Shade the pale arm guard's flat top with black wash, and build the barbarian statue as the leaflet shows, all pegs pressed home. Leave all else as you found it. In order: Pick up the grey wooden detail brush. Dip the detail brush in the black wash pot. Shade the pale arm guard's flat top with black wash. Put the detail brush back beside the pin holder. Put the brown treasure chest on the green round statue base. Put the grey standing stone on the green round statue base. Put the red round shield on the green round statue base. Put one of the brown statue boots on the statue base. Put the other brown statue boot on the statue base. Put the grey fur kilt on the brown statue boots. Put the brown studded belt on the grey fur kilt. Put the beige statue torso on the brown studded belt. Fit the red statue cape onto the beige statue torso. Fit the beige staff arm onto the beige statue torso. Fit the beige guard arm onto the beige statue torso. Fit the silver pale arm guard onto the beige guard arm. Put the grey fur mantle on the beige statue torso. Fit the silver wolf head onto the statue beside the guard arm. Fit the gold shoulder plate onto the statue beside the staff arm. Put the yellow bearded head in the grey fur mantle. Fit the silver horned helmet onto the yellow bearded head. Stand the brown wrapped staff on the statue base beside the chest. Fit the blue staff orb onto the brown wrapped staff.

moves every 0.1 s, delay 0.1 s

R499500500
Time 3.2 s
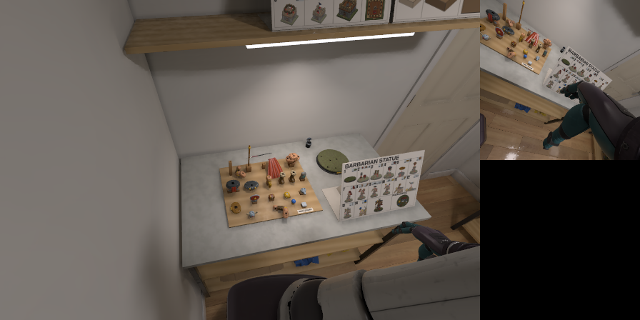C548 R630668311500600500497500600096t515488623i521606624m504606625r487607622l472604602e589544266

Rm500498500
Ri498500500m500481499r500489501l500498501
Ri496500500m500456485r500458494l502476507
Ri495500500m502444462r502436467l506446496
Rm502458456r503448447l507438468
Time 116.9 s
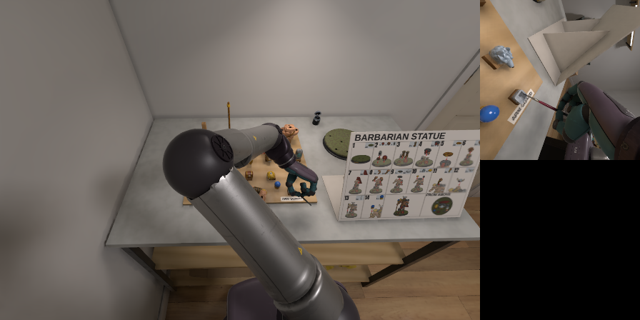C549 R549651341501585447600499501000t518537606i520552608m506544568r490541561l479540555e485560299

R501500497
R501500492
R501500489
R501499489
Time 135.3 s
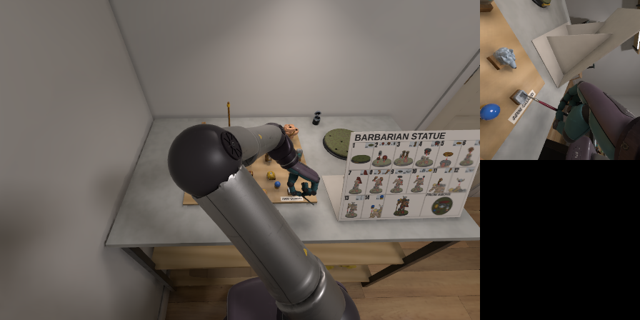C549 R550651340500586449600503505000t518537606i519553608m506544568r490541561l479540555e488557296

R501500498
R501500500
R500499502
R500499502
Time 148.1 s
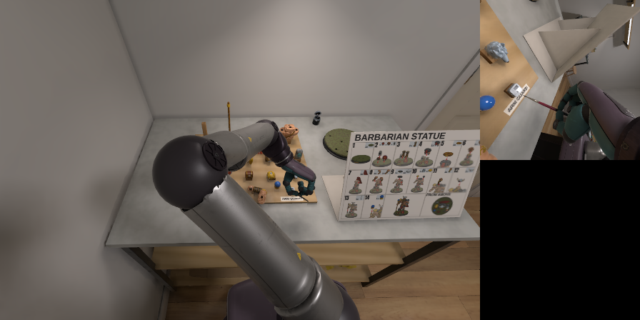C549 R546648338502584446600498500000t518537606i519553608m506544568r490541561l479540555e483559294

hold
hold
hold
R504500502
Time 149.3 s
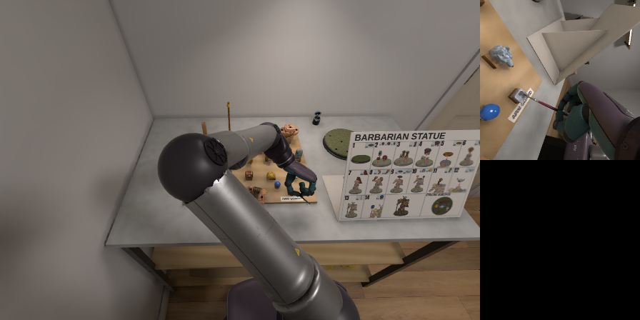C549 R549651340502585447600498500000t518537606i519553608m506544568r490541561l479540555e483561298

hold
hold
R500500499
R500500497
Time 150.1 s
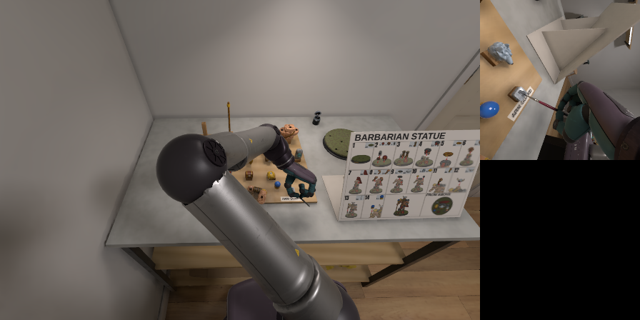C549 R548651338502585447600498500000t518537606i519553608m506544568r490541561l479540555e483561296

R500499503
R500499507
R501500507
R500500502
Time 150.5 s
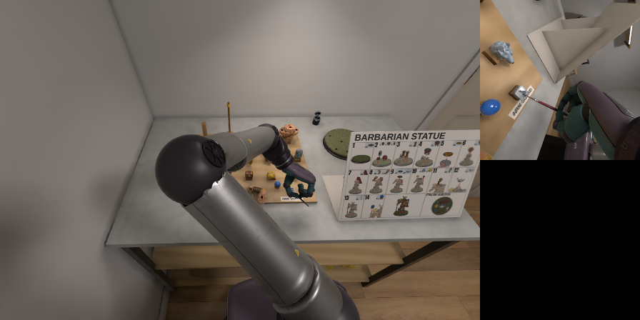C549 R548651339502585447600498500000t518537606i519553608m506544568r490541561l479540555e483562297

R501500496
R501500491
R501499491
R500499496
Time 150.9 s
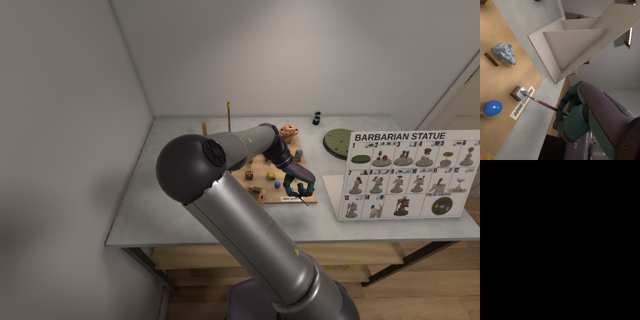C549 R547651338502585447600498500000t518537606i519553608m506544568r490541561l479540555e483561296

R500499502
R501500507
R501500508
R500500507
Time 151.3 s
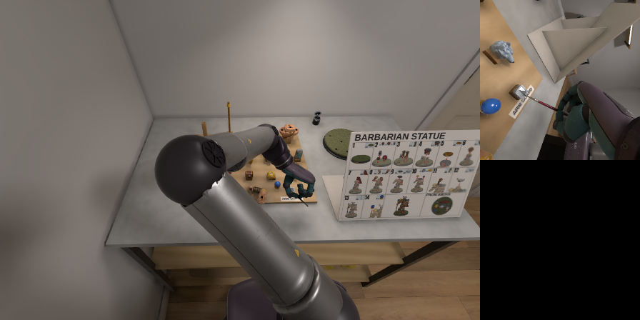C549 R547651340502585447600498500000t518537606i519553608m506544568r490541561l479540555e483562297

R500500505
R500500504
R500499503
R500499499
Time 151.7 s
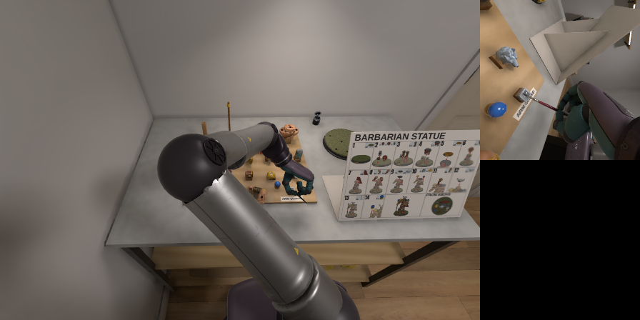C549 R547651342502585447600498500000t518537606i519553608m506544568r490541561l479540555e483562298

R501499495
R501500491
R501500489
R501500489
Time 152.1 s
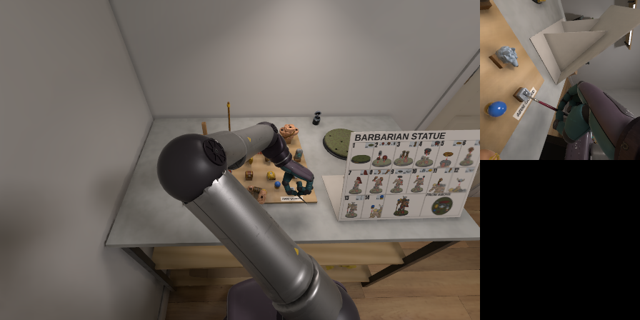C549 R547651340501585447600498500000t518537606i519553608m506544568r490541561l479540555e483562297

R501499490
R501499496
R501499502
R500500507
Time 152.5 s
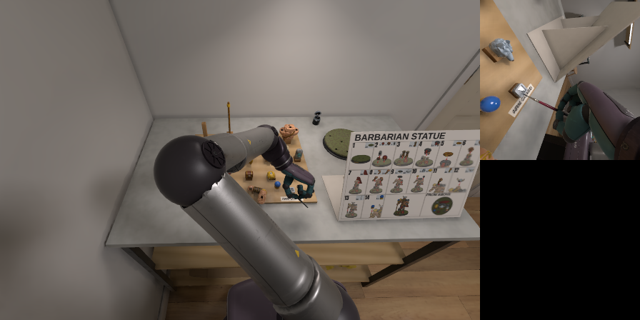C549 R547651338502585447600498500000t518537606i519553608m506544568r490541561l479540555e483561296

R500500509
R500500509
R501499507
R501499502
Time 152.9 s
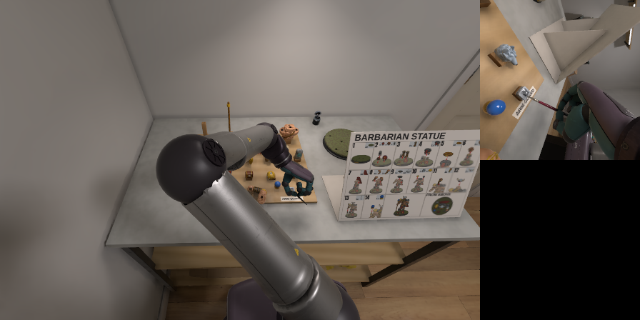C549 R547651341502585447600498500000t518537606i519553608m506544568r490541561l479540555e483562298

R501499497
R501500492
R501500489
R501500489
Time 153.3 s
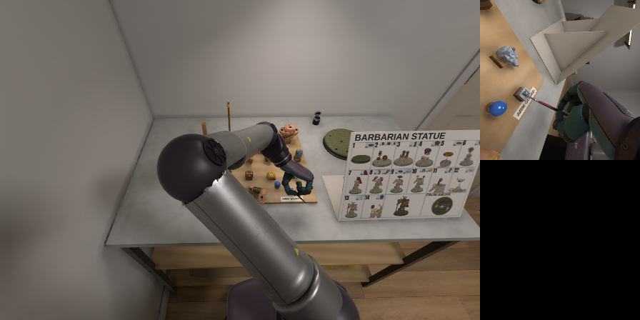C549 R547651340502585447600498500000t518537606i519553608m506544568r490541561l479540555e483561297

R501499490
R500499493
hold
R499500501
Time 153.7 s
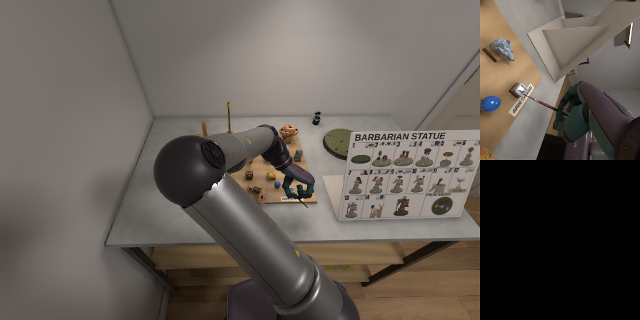C549 R546651337502585447600498500000t518537606i519553608m506544568r490541561l479540555e483560295

R500500505
R500500508
R501500509
R500500509t500502500i500497498
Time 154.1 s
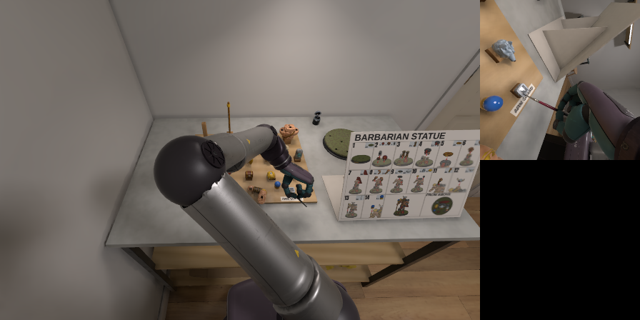C549 R546651339502585447600498500000t518537606i519553608m506544568r490541561l479540555e483561297

R501499507
R501499502
R501499497
R501500492
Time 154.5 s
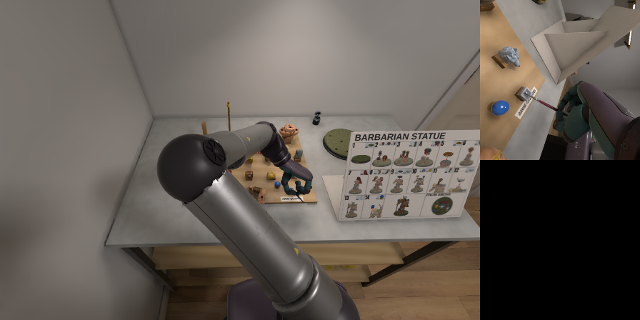C549 R546651341502585447600498500000t518537606i519553608m506544568r490541561l479540555e483562298

R501500489
R501500489
R501499490
R501499496
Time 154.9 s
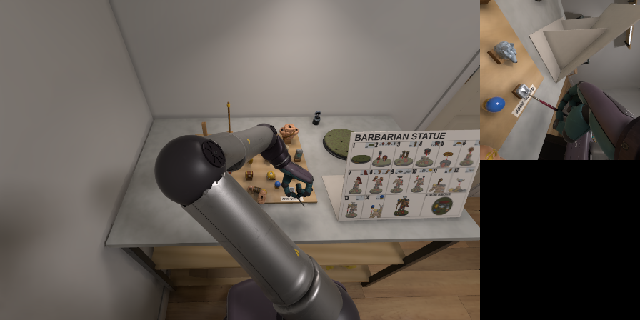C549 R546651338502585447600498500000t518537606i519553608m506544568r490541561l479540555e483561296

R500499502
R500500507
R500500509
R501500509
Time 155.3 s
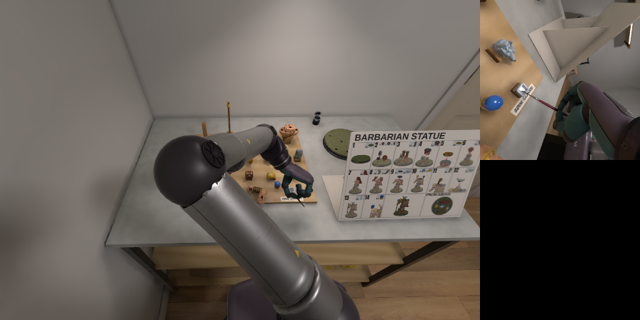C549 R546651339502585447600498500000t518537606i519552608m506544568r490541561l479540555e483561297

R501499507
R501499505
R501498502
R501496500
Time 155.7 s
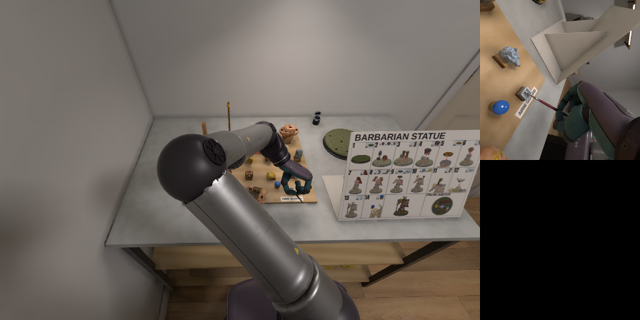C549 R546651342502585447600498500000t518537606i519552608m506544568r490541561l479540555e483562298

R501495499
R500495496
R500496492
R500496489
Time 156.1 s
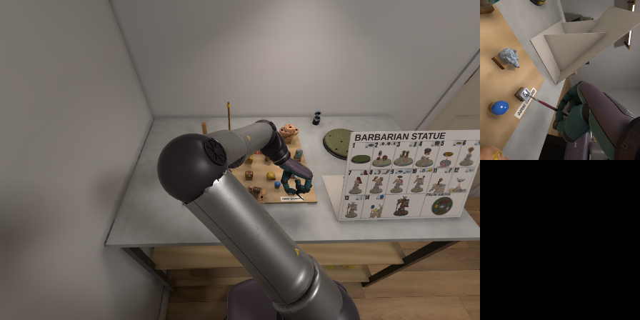C549 R546650341502585447600498500000t518537606i519552608m506544568r490541561l479540555e483561297

R500497488
R500497490
R500498492
hold
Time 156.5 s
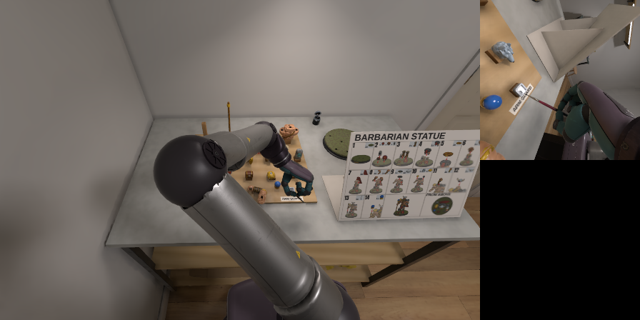C549 R545649338501585447600498500000t518537606i519552608m506544568r490541561l479540555e483559294

hold
hold
R501494499
R501488499
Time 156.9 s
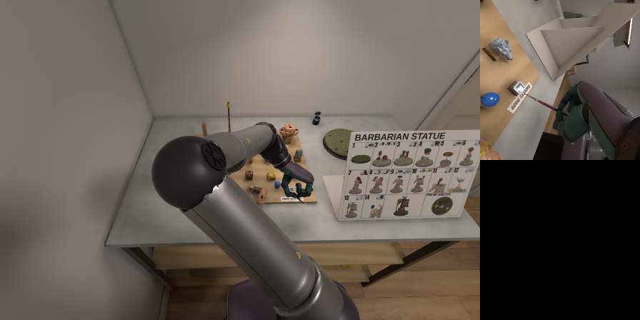C549 R545649337502585447600498500000t518537606i519552608m506544568r490541561l479540555e483559293

R501478499500497500500
R501469500499495499500
R502456502499490498500e506484476
R504446507498487497500
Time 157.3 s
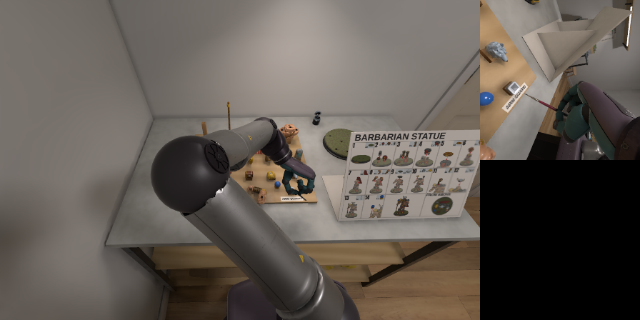C549 R545639338505584446600497505000t518537607i519552608m506544568r490541561l479540555e485555288

R509441515498485497500
R515443525498484496500
R523452537498483496500
R529465546498482495500
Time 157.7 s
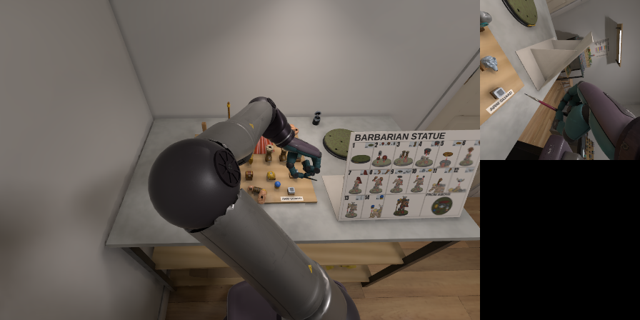C548 R552616351518583447597494523000t518537607i519552608m506544568r490541561l479540555e492546289

R533480552498482495500
R535492556498483495500
R536502557499483496500
R537509557499483496500
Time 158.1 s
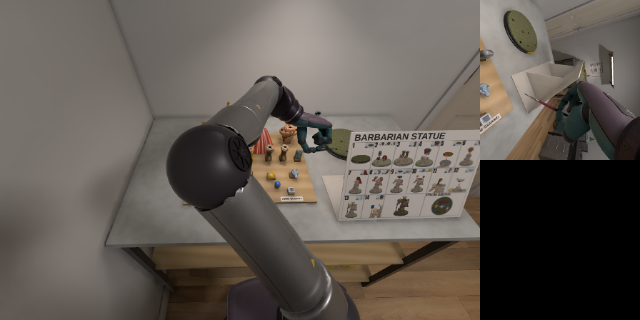C549 R560615361531580449591490540000t518537607i519552608m506544568r490541561l479540555e492553295

R537512557500482496500
R537513557500482495500
R536513557500482495500
R537513557501482495500
